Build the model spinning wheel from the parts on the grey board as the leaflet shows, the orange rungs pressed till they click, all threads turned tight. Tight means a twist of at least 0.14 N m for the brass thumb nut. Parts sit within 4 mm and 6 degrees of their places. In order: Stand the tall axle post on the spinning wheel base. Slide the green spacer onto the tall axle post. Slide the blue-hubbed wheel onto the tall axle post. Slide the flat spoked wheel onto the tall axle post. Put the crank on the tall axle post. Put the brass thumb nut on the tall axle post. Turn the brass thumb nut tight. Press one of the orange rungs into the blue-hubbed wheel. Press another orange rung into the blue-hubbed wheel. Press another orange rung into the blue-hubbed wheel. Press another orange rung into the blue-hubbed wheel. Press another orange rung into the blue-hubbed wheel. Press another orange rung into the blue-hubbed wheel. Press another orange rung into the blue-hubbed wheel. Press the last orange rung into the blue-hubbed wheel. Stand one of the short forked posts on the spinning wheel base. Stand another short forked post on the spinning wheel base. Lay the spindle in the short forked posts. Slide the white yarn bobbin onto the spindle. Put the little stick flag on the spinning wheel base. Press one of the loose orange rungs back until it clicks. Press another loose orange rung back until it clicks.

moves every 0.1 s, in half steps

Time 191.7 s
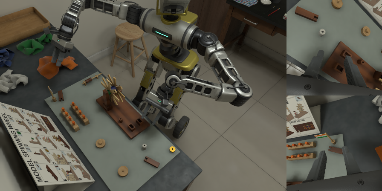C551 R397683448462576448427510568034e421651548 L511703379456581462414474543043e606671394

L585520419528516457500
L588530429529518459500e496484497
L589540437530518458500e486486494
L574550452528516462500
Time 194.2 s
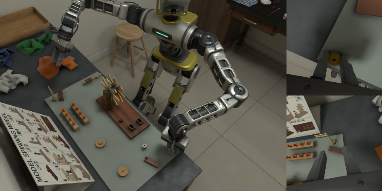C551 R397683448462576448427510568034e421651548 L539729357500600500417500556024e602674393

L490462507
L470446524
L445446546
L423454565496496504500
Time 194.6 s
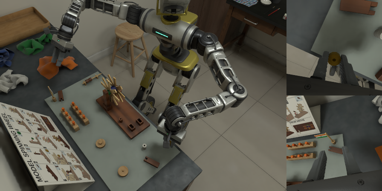C551 R397683448462576448427510568034e421651548 L533720362500600500417500556024e598671392

L412462578487490515500e475490495
L412470582480484528500
L415476585474480538500
L422480586473476545500
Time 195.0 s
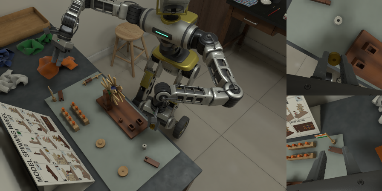C551 R397683448462576448427510568034e421651548 L516713377487598487413495549024e594671391

L428480588473474549500
L435480589474474551500
L440480590476476555500
L445480590476478559500e449542505
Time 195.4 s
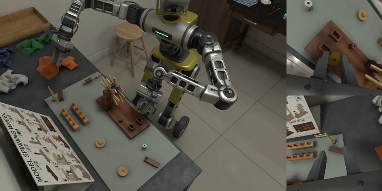C551 R397683448462577448427510568034e421651548 L499709399455580460412468535024e589677391

L449478590477480561500e431550510
L453474589478482563500e418560519
L456472587479484566500e411570533
L458472581480486568500e415570540
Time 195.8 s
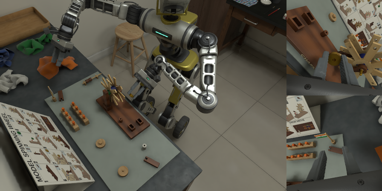C551 R397683448462576448427510568034e421651548 L489704418432545442430436532024e573689395

L461474573483490569500
L461474551485494564500e457566548
L456478520487496554500e488562542
L463486498488500535500e507544528
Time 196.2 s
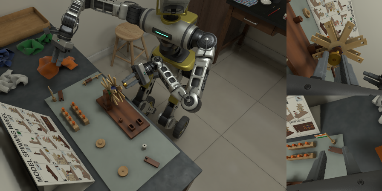C551 R397683448462576448427510568034e421651548 L480699429424505435462415537024e562703405

hold
L498498496497500504500
hold
hold
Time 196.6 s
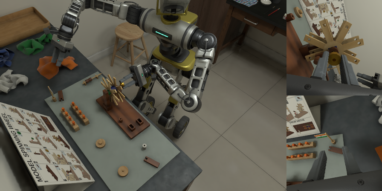C551 R397683448462576448427510568034e421651548 L478698428424498435468414540024e563706407

L496500496
L492500493503498501500
L488500490
L489500492
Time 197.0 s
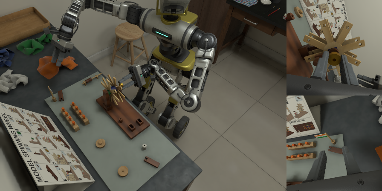C551 R397683448462576448427510568034e421651548 L477698427425499434468413538024e563706407

hold
L499500498
hold
hold
L496500497
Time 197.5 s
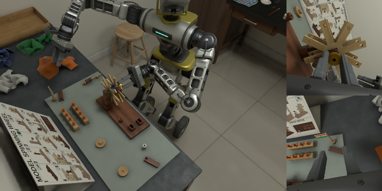C551 R397683448462576448427510568034e421651548 L476698426424499434468413538024e563706407

L494500496
L494498496
L496498497495500494500
L496500497462500468500e487468482
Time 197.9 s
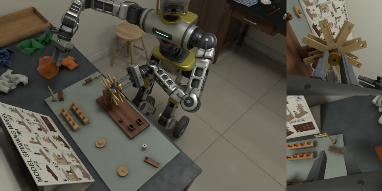C551 R397683448462576448427510568034e421651548 L475698426424499434467414539024e563705407

L499500498427500438500
L499500498411500424500e466432472
L499500498409500420500
L497502499409498420500e459430485
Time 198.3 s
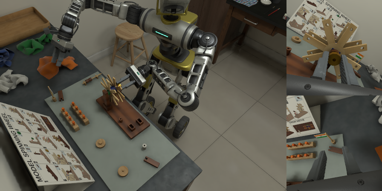C551 R397683448462576448427510568034e421651548 L475698426424499435437476574024e556692401

L497502499408498423500e457426490
L499502498407498421500e457422495
L499502498409498420500e456422502
L499502498409498420500e453418510
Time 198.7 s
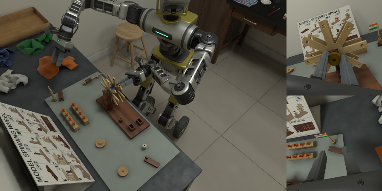C551 R397683448462576448427510568034e421651548 L475698426424499435448560560024e547676400

L499502498408498423500
L499502498408498423500e454420523
L498500496410498422500
L498500496407498421500e455420540
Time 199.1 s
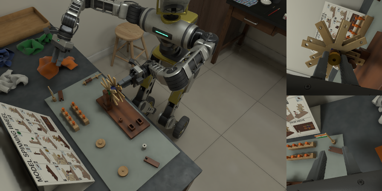C551 R397683448462576448427510568034e421651548 L475698426424500435498600502024e538659405

L499502498407498421500
L497502499408498423500e455430558
L499500498408498423500e464442554
L499500498408498423500e481470530
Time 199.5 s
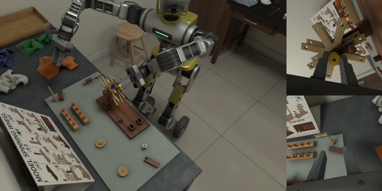C551 R397683448462576448427510568034e421651548 L475698426424499435549565442024e529644416

L499500498410498422500e497496504
L499500498410498422500e500500500
L499502498407498421500e498500501
L499502498407498421500e498500501
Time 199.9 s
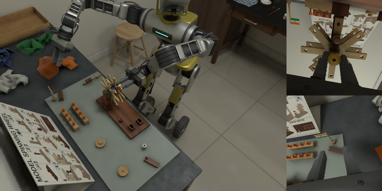C551 R397683448462576448427510568034e421651548 L475698426424499435564481426024e528643417

L499500498407498421500e501502497
L499500498407498421500e497498504
L499500498408498423500e498500501
L499500498408498423500e501502497
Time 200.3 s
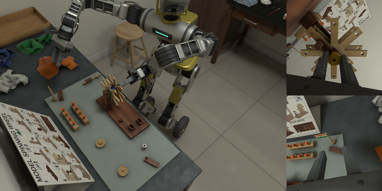C551 R397683448462576448427510568034e421651548 L475698426424499435531412465024e528643417

L499500498414498427500e500502500
L497500499445500454500
L497500499480500483500
hold
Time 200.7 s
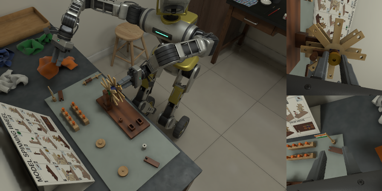C551 R397683448462576448427510568034e421651548 L475698426424500435497400504024e528642418

hold
L500502500501500502510
hold
L498500501
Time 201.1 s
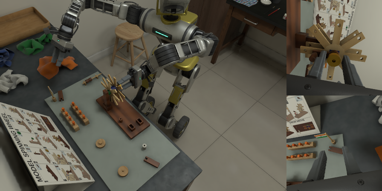C551 R397683448462576448427510568034e421651548 L475698425424499435497400505034e528642418

L498500501500500500500
L501500502520500517500
L502500504553500547500e523546457
L501502502576500567500
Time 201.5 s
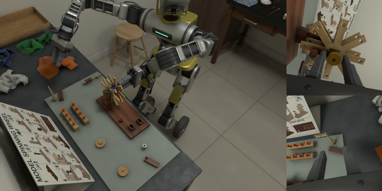C551 R397683448462576448427510568034e421651548 L475698426424499435506400494034e530646414

L502502499584500574500
L500500500587502575500
L500500500587502575500
L500500500584502574500
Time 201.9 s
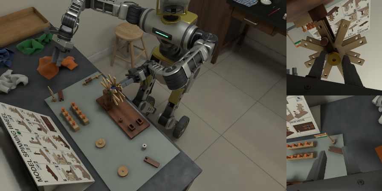C551 R397683448462576448427510568034e421651548 L475698426425499434553439440034e539662404

L500500500584502574500
L500498500584502574500
L500500500586502573500e540570491
L500500500586502573500
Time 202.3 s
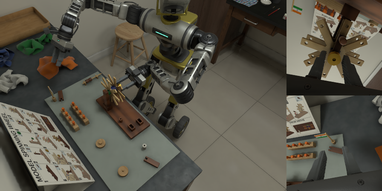C551 R397683448462576448427510568034e421651548 L475698426425499434563529428034e548679400

L500500500585502576500
L500500500585502576500e538568508
L500500500586502573500
L501500502586502573500
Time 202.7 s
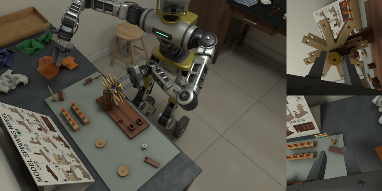C551 R397683448462576448427510568034e421651548 L475698426424499435526591468034e556694402

L501500502586500573500e533562521
L500500500585502576500
L500500500585502576500e530554528
L500502500586502573500
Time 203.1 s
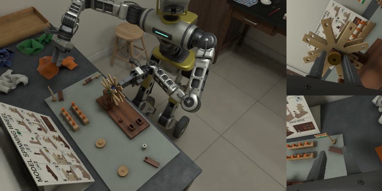C551 R397683448462576448427510568034e421651548 L475699426425499434479595522034e564707407

L498498501586502573500e527550536
L500500500587502575500
L501500502587502575500e525544541
L501500502586502573500
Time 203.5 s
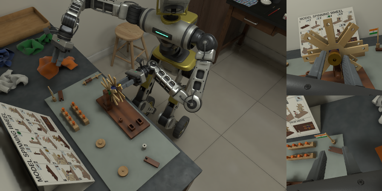C551 R397683448462576448427510568034e421651548 L475699426425499434437530572034e569717416

L500498500584502574500e520540544
L500500500584500574500
L500500500587502575500e517536552
L500500500567502558500
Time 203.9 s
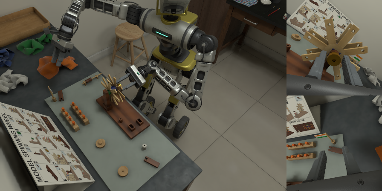C551 R397683448462577448427510568034e421651548 L475698426425499434440458569034e573726427

L500500500532500529500
L500500500508500507500
hold
hold
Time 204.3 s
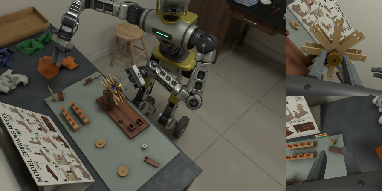C551 R397683448462576448427510568034e421651548 L475698426425499434452433557034e574728429

L500500500500500500483
hold
hold
hold
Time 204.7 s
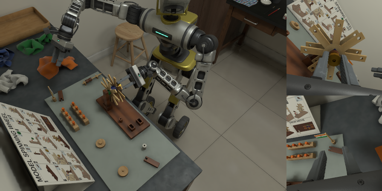C551 R397683448462576448427510568034e421651548 L475698426425499434452433557024e574728429

L499502503480500483500
L499502503446500455500e490476462
L501502502422500434490
L500502500415500424500e481460445
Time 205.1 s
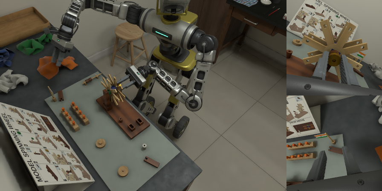C551 R397683448462576448427510568034e421651548 L475698426424498435436482575024e573724423

L500502500413498425500
L500502500413498425500e477454454
L500502500413498425500
L500502500415498424500e474450457
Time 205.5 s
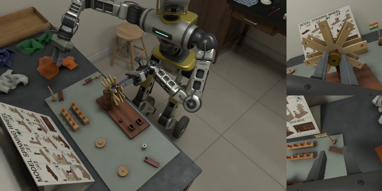C551 R397683448462576448427510568034e421651548 L475698426424498435444553563024e568714413

L500502500415498424500
L500502500413498425500e471446465
L500502500413498425500
L500502500415498424500e468440471
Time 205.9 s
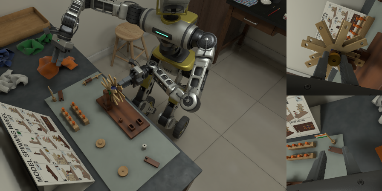C551 R397683448462576448427510568034e421651548 L475699426424498435495600503024e562703406

L500500500415498424500
L500500500413498425500e466436477
L500500500413500425500
L500500500415498424500e462430488
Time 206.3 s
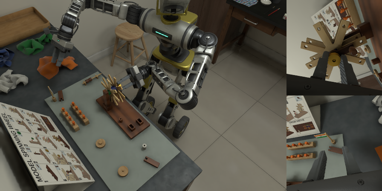C551 R397683448462576448427510568034e421651548 L475699426424498435546570445024e554689401

L501500502414498427500
L501500502414498427500e459426498
L501500502414498427500
L501500502413498425500
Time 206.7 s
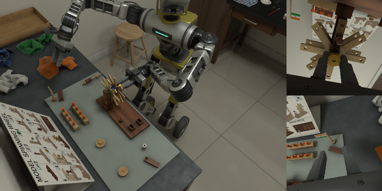C551 R397683448462577448427510568034e421651548 L475699426424498434565504424024e545674401

L501498502413500425500e460424518
L500498500415500424500
L501500502414498427500
L501500502414498427500e454426546
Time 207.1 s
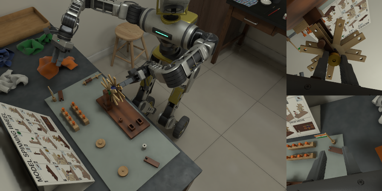C551 R397683448462576448427510568034e421651548 L475699426424498435541420455024e537658406

L499500503433498442500
L499500503468500471500
hold
L500500500
L500500500502500499500
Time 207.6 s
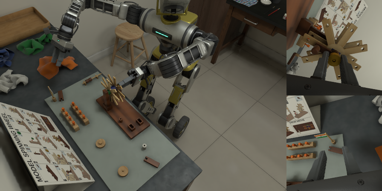C551 R397683448462576448427510568034e421651548 L475699426424498435524406475024e532650411

hold
hold
L500502500500500500510
hold
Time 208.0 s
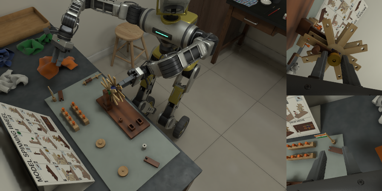C551 R397683448462576448427510568034e421651548 L475699426424498435524406475034e532650411

L500500500
hold
L500500500520500517500
L500500500555502546500
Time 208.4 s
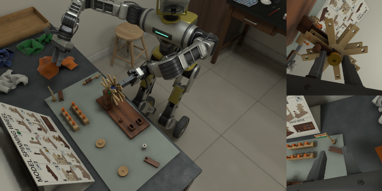C551 R397683448462576448427510568034e421651548 L475699426424498435532412465034e532651410

L500500500581502567500
L500500500588502572500
L500500500587502575500
L500500500587500575500
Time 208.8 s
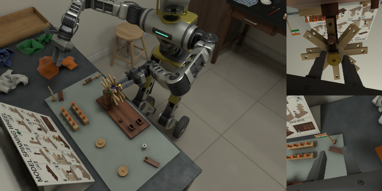C551 R397683448462576448427510568034e421651548 L475699426424499435564477426034e542667402

L500500500587502575500
L500500500587502575500e542570490
L501500502587502575500
L501500502587502575500
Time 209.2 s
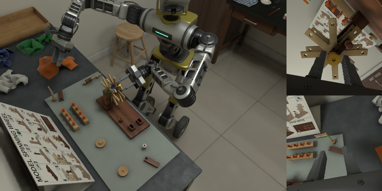C551 R397683448462576448427510568034e421651548 L475699426424499435553558438034e551683400

L502500499587502575500e538568510
L500500500587502575500
L498500501587502575500
L500500500587500575500e532562524
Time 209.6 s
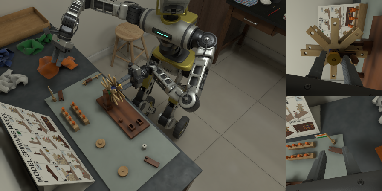C551 R397683448462576448427510568034e421651548 L475699426424499435512598484034e559698403

L502500499587500575500
L500500500587502575500e530554529
L500500500587502575500
L500500500587502575500e527550536
